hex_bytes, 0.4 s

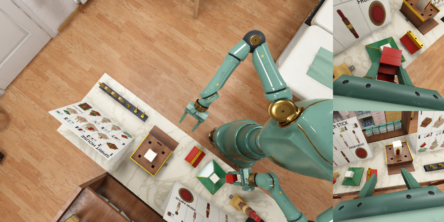R 110 1046 93, -43 66 -62, -82 0 57, 68. L 367 1180 -197, -64 76 -5, -9 -1 100, 44. Base. Camera 2166, 0 99 16, 100 0 0

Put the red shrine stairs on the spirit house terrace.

80080080080080080062A800800800800800800B21830456838
